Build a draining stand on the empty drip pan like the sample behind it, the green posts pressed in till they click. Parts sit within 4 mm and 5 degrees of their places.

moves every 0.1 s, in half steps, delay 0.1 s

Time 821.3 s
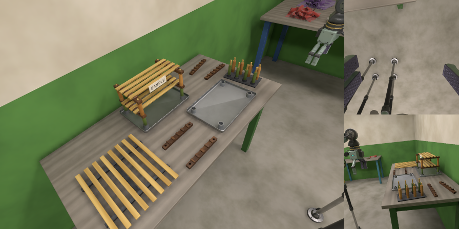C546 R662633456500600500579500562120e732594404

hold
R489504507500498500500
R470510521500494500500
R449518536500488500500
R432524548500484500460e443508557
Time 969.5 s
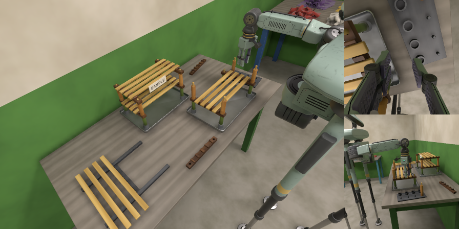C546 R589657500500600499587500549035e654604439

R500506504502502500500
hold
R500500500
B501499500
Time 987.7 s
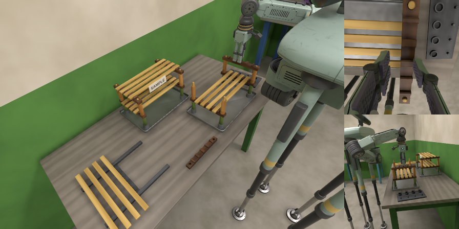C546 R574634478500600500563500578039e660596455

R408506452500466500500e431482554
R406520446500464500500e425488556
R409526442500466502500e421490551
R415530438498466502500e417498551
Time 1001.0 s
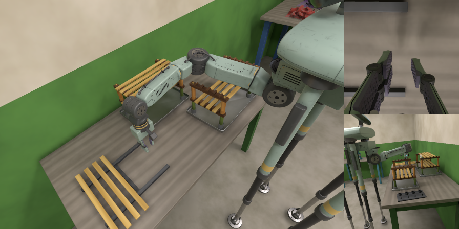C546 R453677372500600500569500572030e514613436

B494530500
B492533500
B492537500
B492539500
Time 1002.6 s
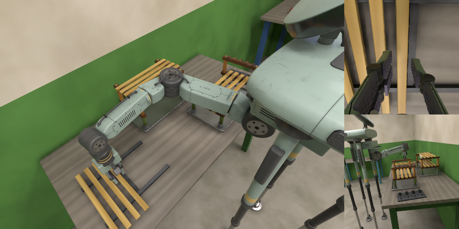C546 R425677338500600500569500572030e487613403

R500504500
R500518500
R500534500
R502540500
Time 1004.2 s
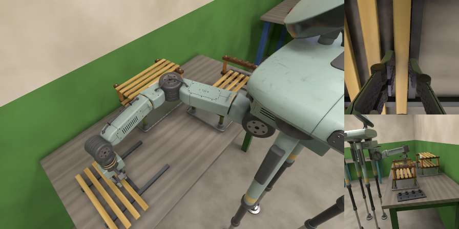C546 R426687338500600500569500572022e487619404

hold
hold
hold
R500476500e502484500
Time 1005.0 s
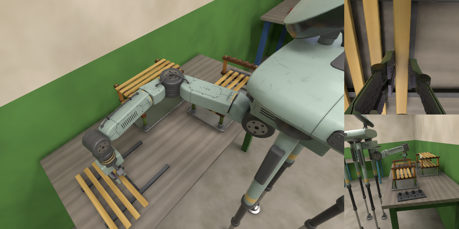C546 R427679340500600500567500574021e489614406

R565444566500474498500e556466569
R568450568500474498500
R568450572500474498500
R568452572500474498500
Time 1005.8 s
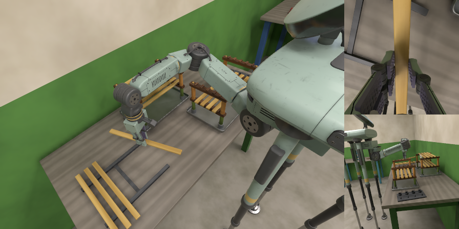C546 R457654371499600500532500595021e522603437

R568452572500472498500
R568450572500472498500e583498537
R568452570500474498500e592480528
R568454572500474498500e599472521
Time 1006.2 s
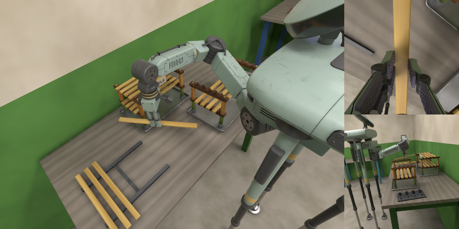C546 R472643387500600500513500599021e541602446

R570456574500472498500e599486519
R570462574500472498500e601484511
R572468577500472498500e612476502
R574474577500472498500e611486498
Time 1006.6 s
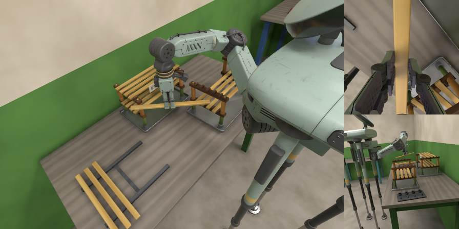C546 R487635403500600500492500600021e564598448

R575478579500470500500e609496493
R573486579500470500500e604498487
R575490579502470498500e602496479
R575492581502470498500e601494471
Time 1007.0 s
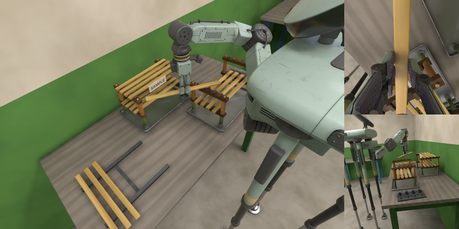C546 R503630420500600500470500595021e588598446

R575492581500470500500e595496466
R573492579500472500500e586494463
R577494581502472498500e580492459
R574494577502472498500e566492460
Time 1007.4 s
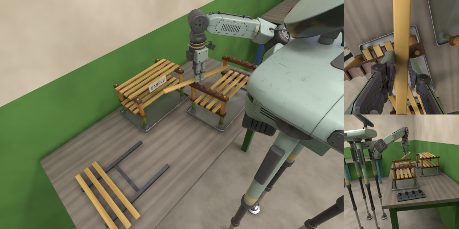C546 R520629438500600500449500586021e608597437

R572494577500470500500e556488459
R568494572500472500500e547494466
R561494566502476500500e537488467
R548496552502482498500e524490476
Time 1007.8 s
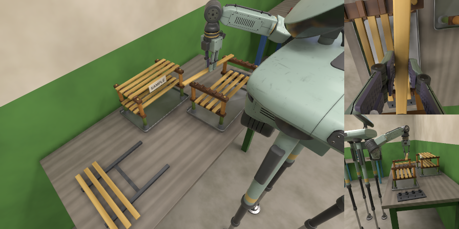C546 R534628452500600499434501575021e617596431

R535496537500486498500e513500489
R518498520500492500500e506506499
hold
hold
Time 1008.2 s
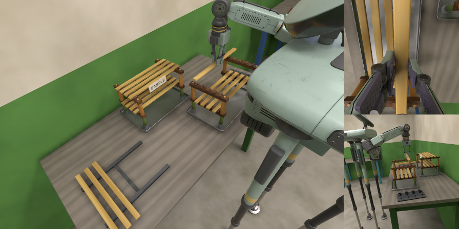C546 R543627461500600499426501567021e621595428

hold
hold
hold
hold
R500522500500498500500
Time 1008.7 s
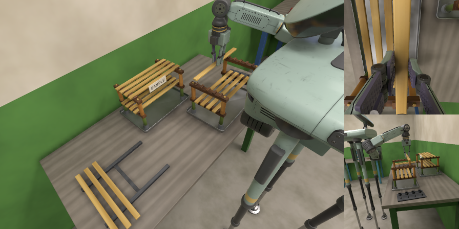C546 R542627461500600500426500568021e621595428

R502542500
R502544500
R502532500
R500524498e508508497
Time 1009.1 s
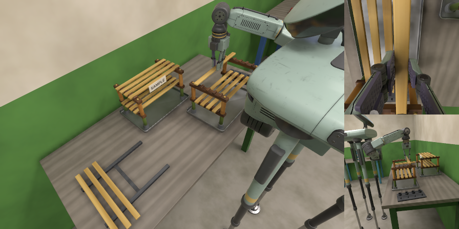C546 R543635461500600500426500567021e623601429

R500518500
R500514500
R500510500
hold
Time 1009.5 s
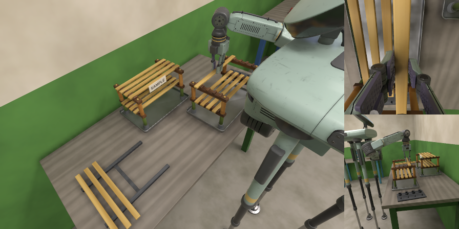C546 R543638461501600500426500567021e623601428

R500502500
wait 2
R500502500500500502510
R500502500500500502503
hold
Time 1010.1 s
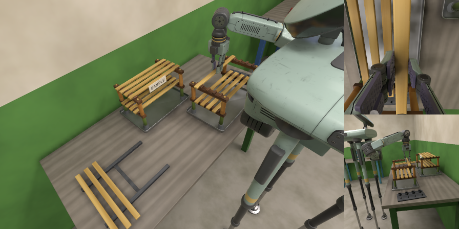C546 R543639461500600500426500567023e624602428

hold
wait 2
R500478500
R494458495500498498506
R474456472500490498500e480470504
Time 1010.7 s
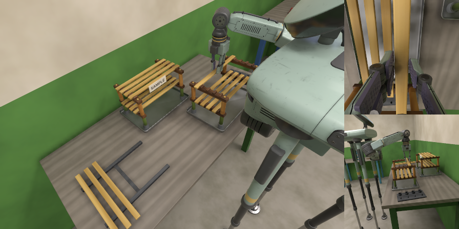C546 R543637461499600500426499567024e624601428

R452466450500482500500e471470510
R435482434500478500500e462478519
R428498425500476500500e456484524
R426506423498474500500e449486528
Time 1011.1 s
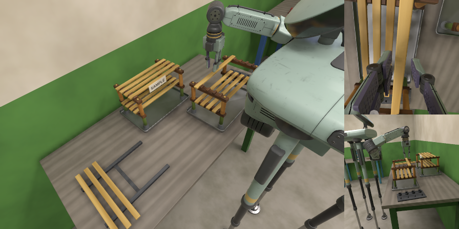C546 R534630451500600501418500558030e617595431

R426508423498474500500e443486529
R427510421500474502500e437486529
R426512423500474502500e433486526
R426514423498472502500e425486526
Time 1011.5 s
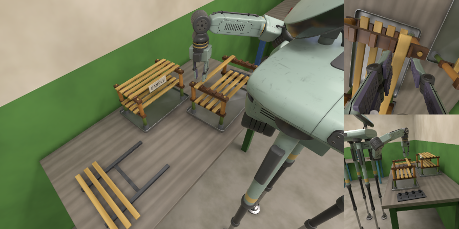C546 R516632432500600501408500539030e601591438

R426518423498474500500e420486523
R426522425500476500500e412492524
R430526426500474502500e401522533
R428530425498474502500
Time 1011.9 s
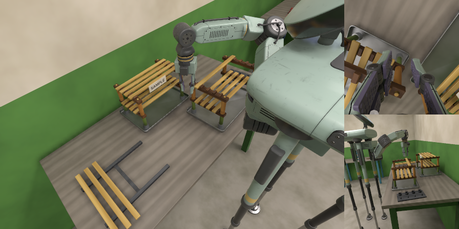C546 R499636415501600501402501520030e581591444

R430532430498476500500
R432532428500476502500
R432534428500476502500e395520503
R432536430500476502500e392536501
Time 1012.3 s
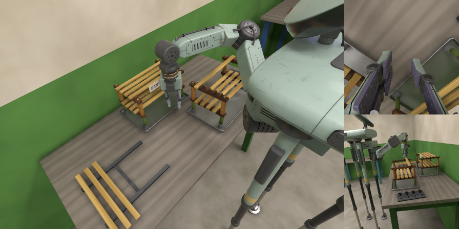C546 R486642401501600500400501503030e563592446

R430536428500476502500e391530488
R430536428500476502500e396518477
R432534430500476500500e400512469
R432536430498476502500e407514464
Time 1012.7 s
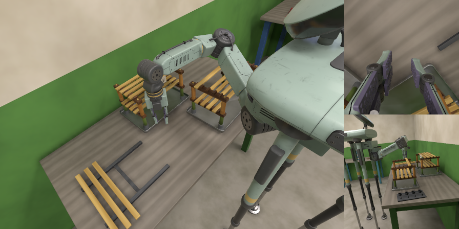C546 R469651383501600501402501482030e533598441

R430536428498474502500e411516460
R430536428500474502500e410522454
R430534430500476502500e414522448
R430536430500476502500e420522445
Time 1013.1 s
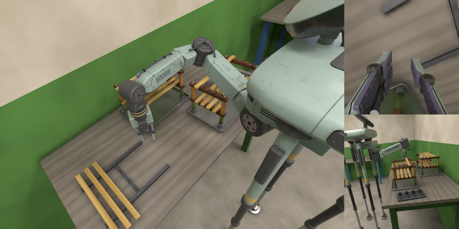C546 R455658369501600500406501466030e518601434

R430536430500476502500e425522439
R430536428500476502500e429526436
R428536427498476502500e434528432
R428536429498476502500e436530426
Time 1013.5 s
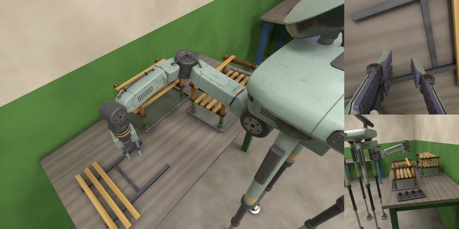C546 R440666353501600501414501449030e500606420

R430536432500476502500e444528425
R435534434500476502500e450526423
R443528443500480502500e460524430
R454522456500484502500e471520443
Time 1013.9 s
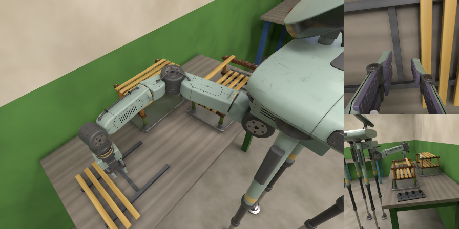C546 R426673338501600500425501434030e487612403

R465516469500488504500e481514460
R479510484e492504479
Re498500496
hold
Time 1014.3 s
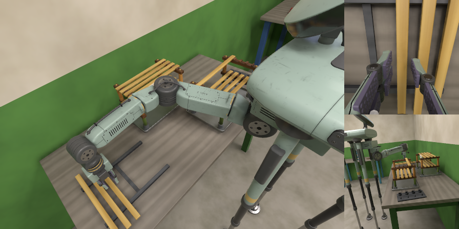C546 R418677330500600500431501428030e483616393

hold
hold
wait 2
R500498502
hold
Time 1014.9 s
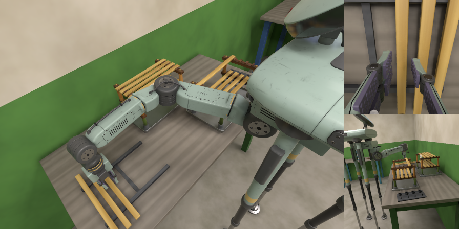C546 R418677330500600500431500428030e483616393

hold
hold
R500518498
R500538498
R500544500
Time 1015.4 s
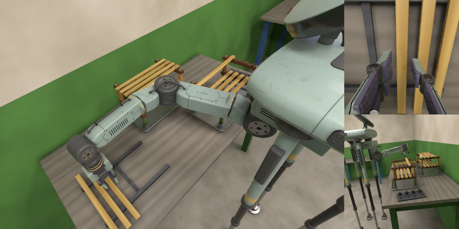C546 R418679330500600500431500428030e483618394

R500538500
R502528500
R500518500
R500508500
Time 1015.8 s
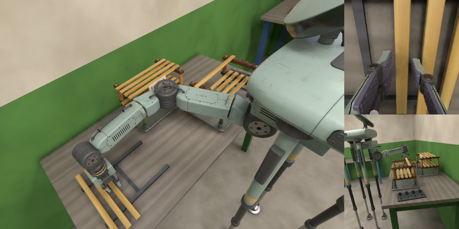C546 R418686330500600500431500428030e482621394

hold
R500500500
R500500500500500500470
R500500500
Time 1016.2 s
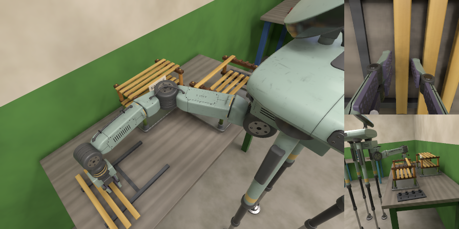C546 R418688330500600500431500428030e482622394

hold
hold
hold
hold
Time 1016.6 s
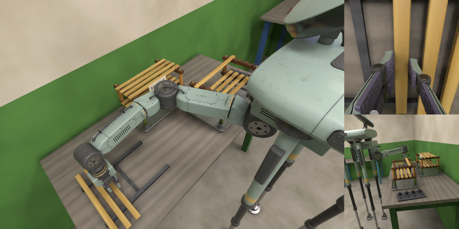C546 R418688330500600500431500428022e482622394

hold
hold
hold
hold
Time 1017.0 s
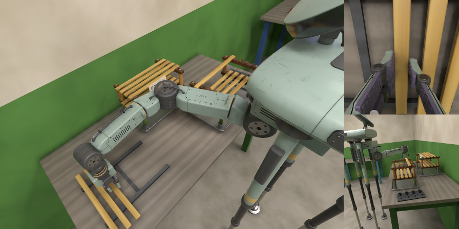C546 R418688330500600500431500428021e482622394

R500478500e500484498
R502452502e504472502
R515434515500504500500e512460519
R529424531500510498500e523456538
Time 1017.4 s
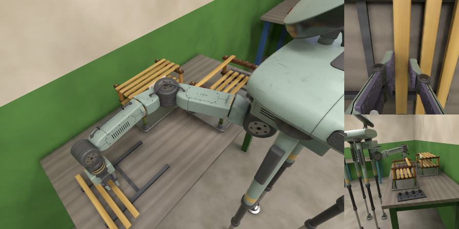C546 R419679331499600500430500429021e484616396

R545424542500516498500e532458553
R552426549500518498500e539456560
R555426555500520498500e547452562
R557426555500520498500
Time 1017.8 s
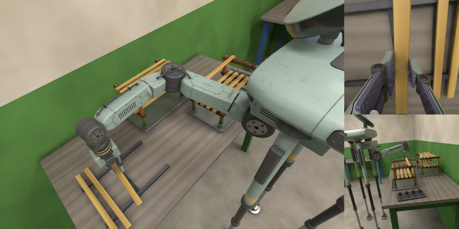C546 R430662342499600500421500438021e492606408

R558428553500518498500
R557428555500518498500
R559428557500520498500e558458549
R559430557500520498500e562456546
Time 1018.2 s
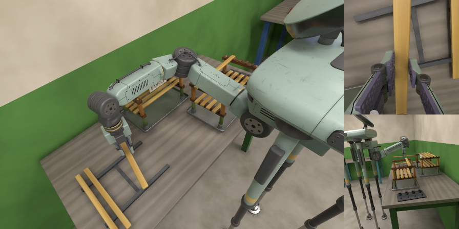C546 R441648352499600500414500449021e500600417

R561436558500522498500e566464546
R565444562500522498500e570472546
R570454566500524498500e580476549
R572464569500524498500e584482547
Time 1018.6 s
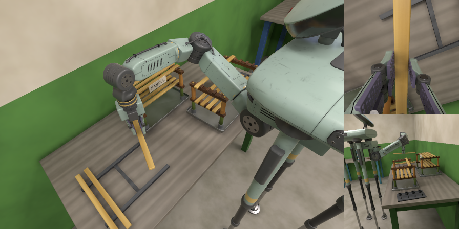C546 R455635365499600500407499463021e515592428

R576472573500526498500e590490548
R576480573500526498500e592498546
R576490573500526498500e597504543
R576496575500526498500e601508537
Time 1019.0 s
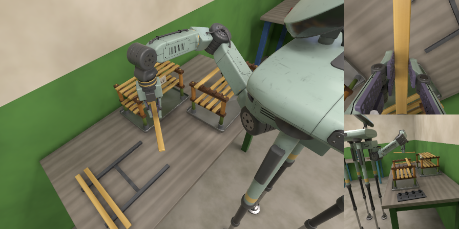C546 R472630381499600500402499482021e535589438

R578498575500526498500e604512531
R578498575500526498500e606516525
R578498573500526498500e605520519
R578498575500528498500e605522513
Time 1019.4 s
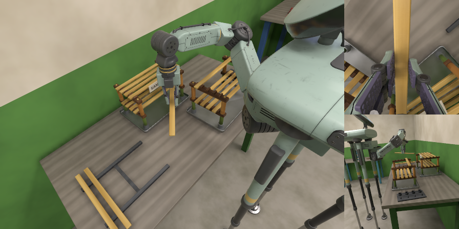C546 R491629399500600500400500504021e564593446

R576498575500526498500e604522505
R576498573500526498500e613506490
R578498575500526500500e621496474
R578496575500526500500e611508474
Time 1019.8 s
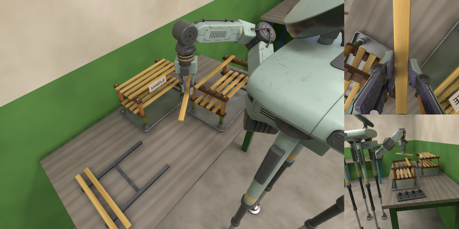C546 R506629414500600500402500522021e582596446

R576498573500526498500e599502465
R576498573500526498500e598492454
R578496573500526498500e588498454
R576496573500526500500e581490445
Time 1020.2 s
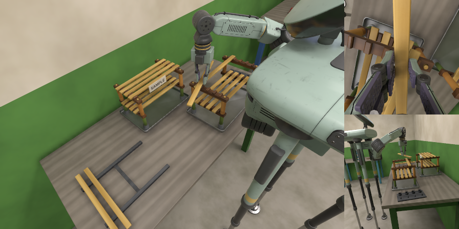C546 R525628432500600500410500543021e611596435

R576498573502526500500e571492446
R574498571502524498500e556506461
R569498566500522498500e543514472
R561498560500522500500e535498467
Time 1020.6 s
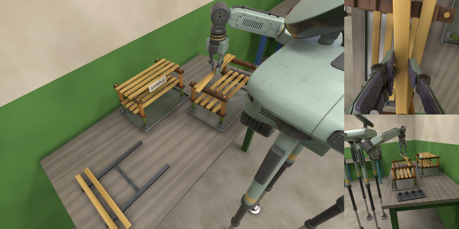C546 R540628446500600499418500557021e622596427

R548498548502518500500e527478462
R535498533502512498500e517480471
R519500518e507494489
R505500506500502500500
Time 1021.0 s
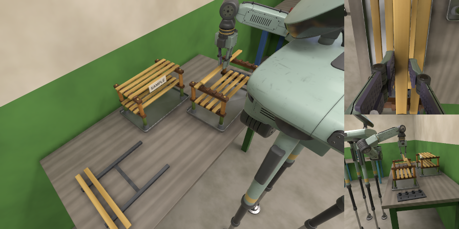C546 R550628455500600500425500567021e628594420

hold
R500500500
hold
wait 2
R500518498
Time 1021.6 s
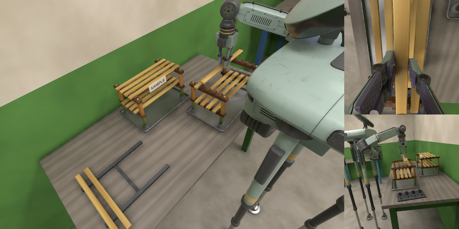C546 R550628455500600500426500567021e628594420

R500538498502500500500
R500540500
R500530498e506508499
R500524498
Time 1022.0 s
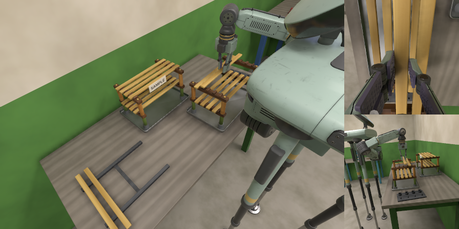C546 R550635455500600500426500567021e630598421

R500518500
R500514500
R498510500
R498506500
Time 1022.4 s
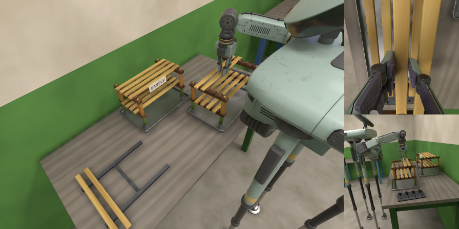C546 R550639455500600500426500567021e631599421

hold
hold
R500502500500500500510
R500502500500500500503
hold
